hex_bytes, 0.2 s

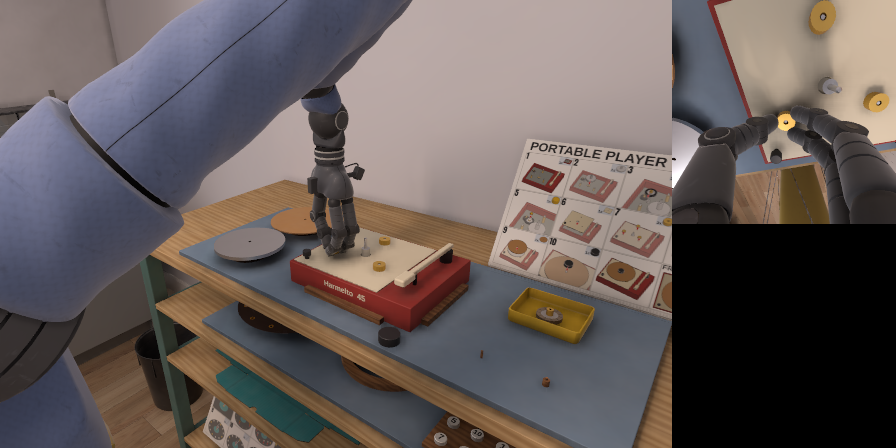R -22 419 897, -1 100 0, 55 0 -84, 13, tips 0 -19 177, 15 18 177, -15 16 177. Base. Camera 506, -1 39 92, 100 3 0

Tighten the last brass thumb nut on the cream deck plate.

8088038008047FDCC5FF9800800800800800800800800800800800800
